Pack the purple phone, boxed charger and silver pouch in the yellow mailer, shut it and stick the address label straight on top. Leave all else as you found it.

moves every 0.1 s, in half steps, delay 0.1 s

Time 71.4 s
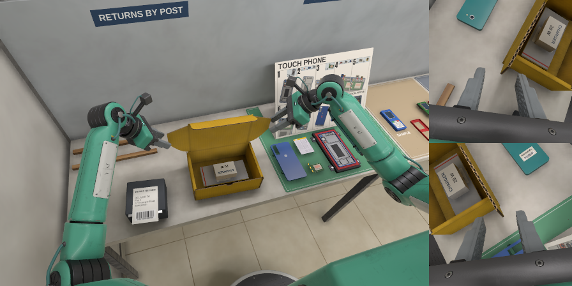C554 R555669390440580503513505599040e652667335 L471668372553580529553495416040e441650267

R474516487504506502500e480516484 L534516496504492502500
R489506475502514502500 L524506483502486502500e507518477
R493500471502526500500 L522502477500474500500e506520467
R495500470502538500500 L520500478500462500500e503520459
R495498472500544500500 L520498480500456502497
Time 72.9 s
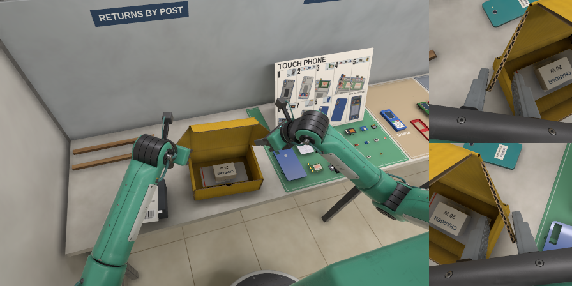C554 R548671378454581537564501576052e649673329 L482671365527580553590498457051e444659252

R511500509503460510500e549484511 L492498503507540493500
R506500499506464519500 L498498496515534486500
R503500490512470531500 L505498491524528477500
R500498484514474539500 L511500487529526473500e522528461
R498498482515472543539 L512500485533526470538e530536466
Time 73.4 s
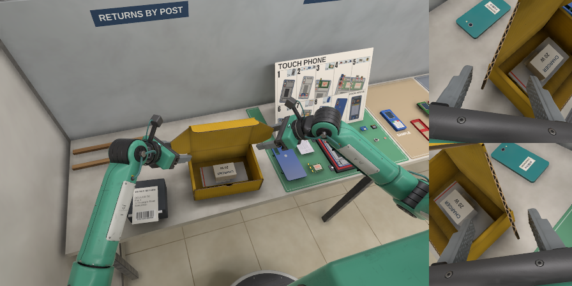C554 R549672377428565525536505593070e664672324 L482671364556564553572495431070e444660245

R496498486512476539500 L513498490529524473500e530532483
R497498494510480533500 L510496497523522475500e528528503
R491492509507480529500 L508492513518520478500
R483490526505478528500 L508490531516522478500
R471484548503474530500 L508482555517528474500
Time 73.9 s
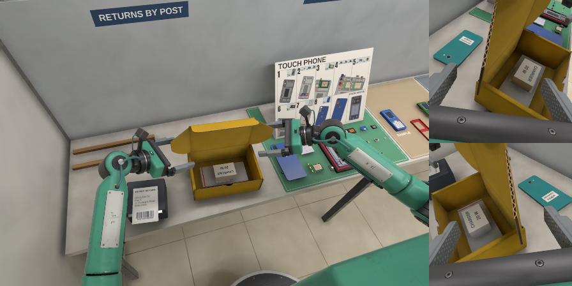C554 R546671379408537511514504599109e670672321 L484670366579536549554496416108e452667249

R463478563502470534500e426500539 L510478573517530470500
R466476560502472532500e413504532 L508478570515528472500
R473480543501476526500 L508482551512522479500
R486486518502488514500 L505488524505512489500
R498490500 L502492504502504498500
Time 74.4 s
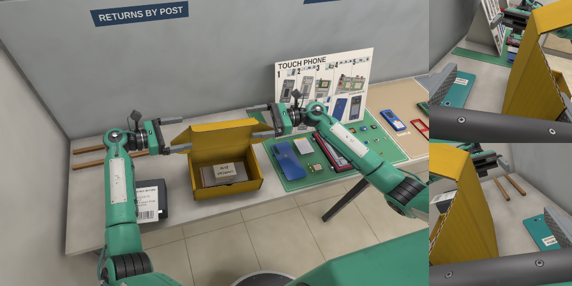C554 R538666393401513490491504599109e653672329 L485666382594512532533496406108e460665274

hold
R502498498500500500500
hold
hold
R488496485504502502500 L520500500504502502500
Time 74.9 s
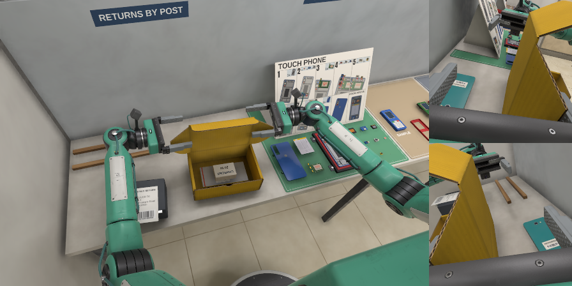C554 R538666393401513490491504600109e653672329 L485665382594512532533497406108e460665275

R479496472508504501500 L538502498508504503500
R478498466 L539502488
R484498464 L532500478
R482500464 L534500476
R478500468 L536500478
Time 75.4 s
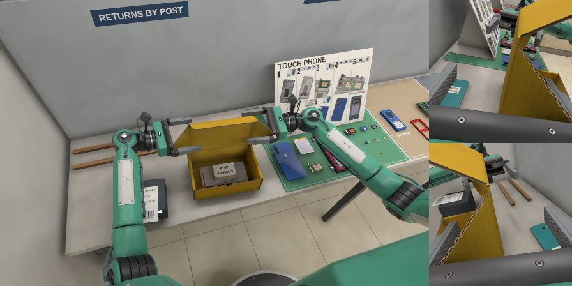C554 R533666384401513492492500600109e653675325 L495666378594512531531500405108e462669271

R475500471 L536500482
R473500473500502500497 L539498486500500500497
R473498475 L537498488
R475498477500500502497 L533498488
R480496480 L529496491500500500497e516512496
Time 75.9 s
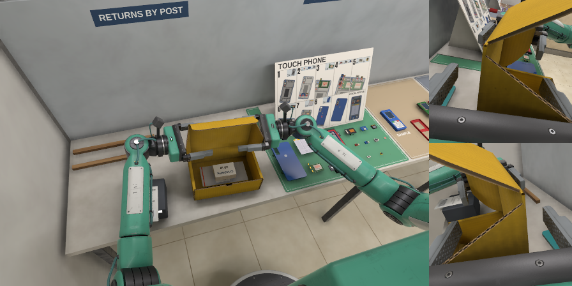C554 R525666377401512493493500600103e650676323 L504666374594512531531500405105e464672266

R480496482500500500497 L529496491
R480496484 L527496493500500500497
R482496486502500500497 L524496495
R491496491 L516496496500498500497
R498496496500500500497
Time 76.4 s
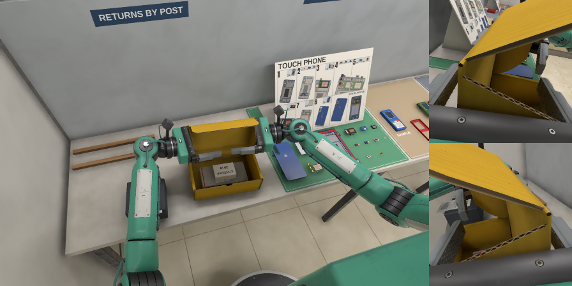C554 R521666374401512493493500600097e648677323 L510666373594512531531500405096e467674265

L504498500500500500497
R500498498500500498497 L504498500
L504498500500500502497
R500496498502500500497
L504498498502500502497
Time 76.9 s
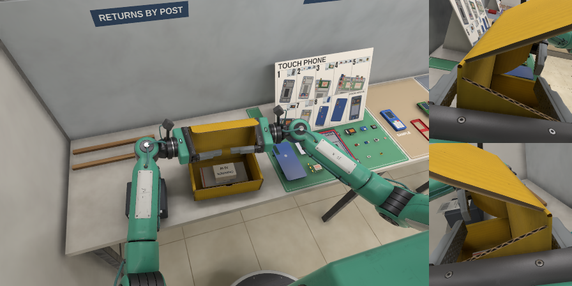C554 R521665374401512493493500600088e648677323 L510666373594512531531500405087e467674265

R500498498500500500497
R500498498 L504498500500502500497
R500498498500500498497
L504498500500500502497
R500498498502500500497
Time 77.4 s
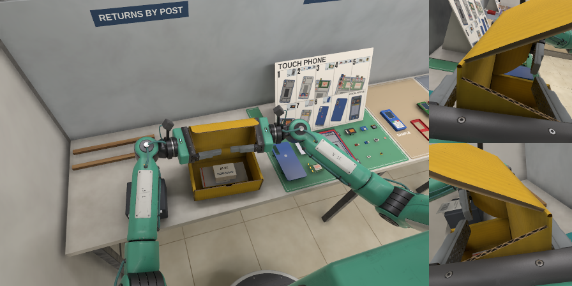C554 R521665374401512493493500600082e648677323 L510666373594511531531500405081e467674265

L504498498500500502497
R500498496500500498497
L504498500500500500497
R500498498500500500497
L502498500500500502497
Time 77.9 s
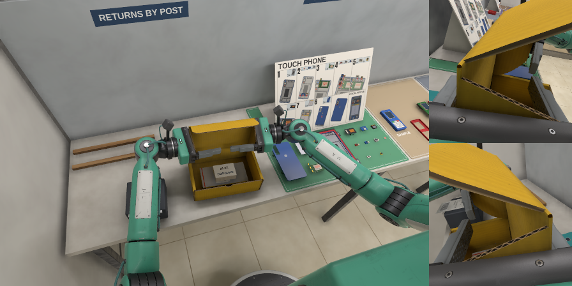C554 R521665374401512493493500600073e648677323 L510665373594511531531500405075e467674265

R500498498502498500497
L504498500500500502497
R500498498500500498497
L504498498500500500497
R500498496500500500497
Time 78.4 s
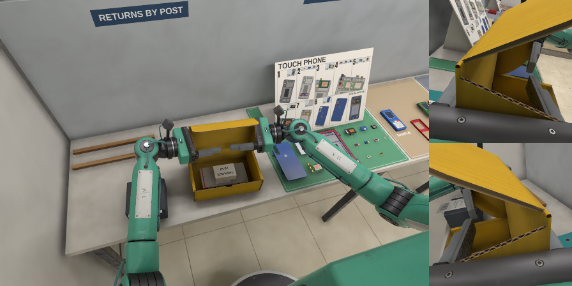C554 R521666374401512493493500600067e648677323 L510665373594511531531500405066e467674264

L502498498500500502497
R498498498500500498497 L502498500
hold
hold
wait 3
R499498494502498500500 L504498498502502502500
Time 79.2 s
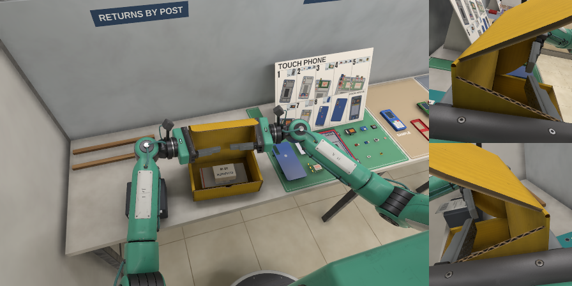C554 R521666374401512493493500600065e648677323 L510665373594511531532500405065e467674264

R502500486512498503500 L507502489512502503500
R504504477525500505500 L508504479525500505500
R505508473531500507500 L509508473531500509500
R505510473533500506500 L509510473533500508500
R505512475533500506500 L509512477533500506500
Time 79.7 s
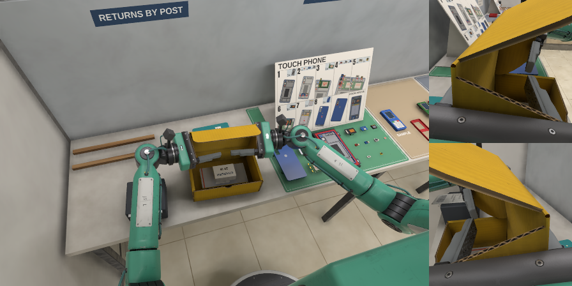C554 R521667369400509496494478597065e649680317 L510667368594509534531522408065e469677258

R505514475533500506500 L509512477533500506500
R505516475533498506500e496516466 L507516477533500508500
R505516477533500506500 L507516477533500508500
R504516479531500507500 L508516479531500507500
R504516481527500505500 L508516483527500505500
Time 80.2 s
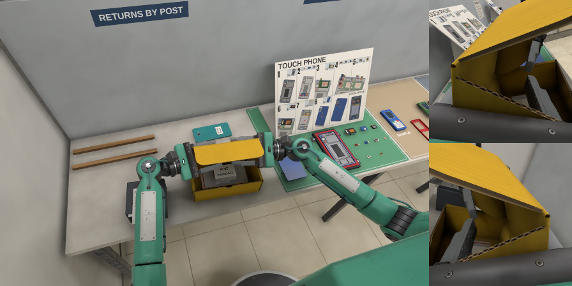C554 R523672363400503497496447585065e650684309 L512672362593503536529553420065e474681252

R503510488516500502500 L507510489516500502500
hold
hold
hold
R500500500500500500527
hold
